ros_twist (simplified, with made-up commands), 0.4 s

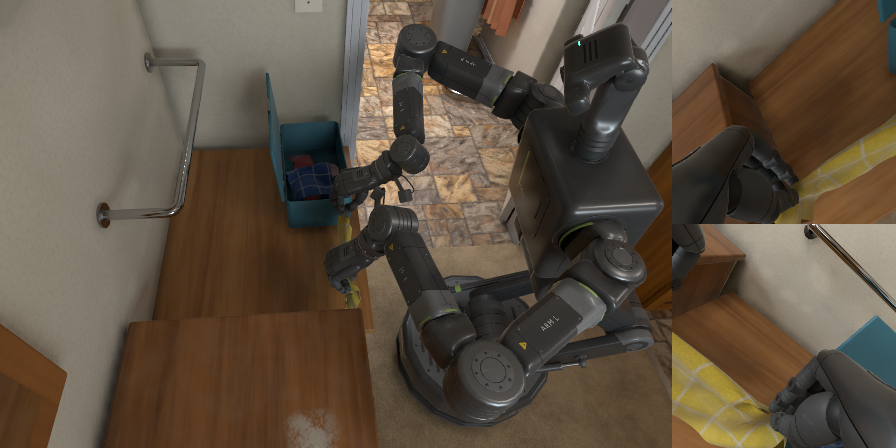R 506 -58 167, 21 2 -98, 97 9 21, 0, tips 14 38 125, 22 48 125, 3 49 126, -13 47 122, -28 49 110. L 496 130 168, -15 0 -99, -99 -5 15, 0, tips 15 -37 125, 22 -51 126, 3 -49 126, -13 -47 122, -28 -49 109. Base. Camera 544 628 1021, -2 -60 -80, -100 -1 3

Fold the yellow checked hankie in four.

right_twist: {linear: {x: 0.015, y: 0.001, z: 0.002}, angular: {x: -0.01, y: 0.02, z: 0.09}}
right_gripper: {position: 0.000}
right_thumb: {thumb_x: 0.000, thumb_y: 0.000, thumb_z: 0.000}
right_index: {index_x: 0.000, index_y: 0.000, index_z: 0.000}
right_middle: {middle_x: 0.000, middle_y: 0.000, middle_z: 0.000}
right_ring: {ring_x: 0.000, ring_y: 0.000, ring_z: 0.000}
right_little: {little_x: 0.000, little_y: 0.000, little_z: 0.000}
left_twist: {linear: {x: 0.013, y: -0.002, z: 0.002}, angular: {x: -0.02, y: -0.01, z: -0.11}}
left_gripper: {position: 0.000}
left_thumb: {thumb_x: 0.000, thumb_y: 0.000, thumb_z: 0.000}
left_index: {index_x: 0.000, index_y: 0.000, index_z: 0.000}
left_middle: {middle_x: 0.000, middle_y: 0.000, middle_z: 0.000}
left_ring: {ring_x: 0.000, ring_y: 0.000, ring_z: 0.000}
left_little: {little_x: 0.000, little_y: 0.000, little_z: 0.000}
cmd_vel: {linear: {x: 0.000, y: 0.000}, angular: {z: 0.000}}
